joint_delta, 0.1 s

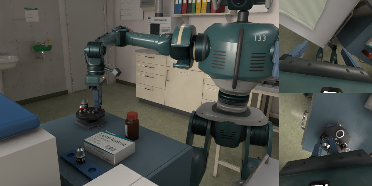R joints 65 104 -69 116 93 -83 -94, 299 -489 72, 1 -1 -100, 96 29 1, 23. L joints 126 27 -105 80 -59 97 -129, 484 133 284, 0 0 -100, 0 -100 0, 110. Torso joints 429. Base. Camera 1029 -10 381, -88 -36 -30, -38 92 0

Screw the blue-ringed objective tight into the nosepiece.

R519500485499501497792495 L501499500499501501500500 T499 B500500500
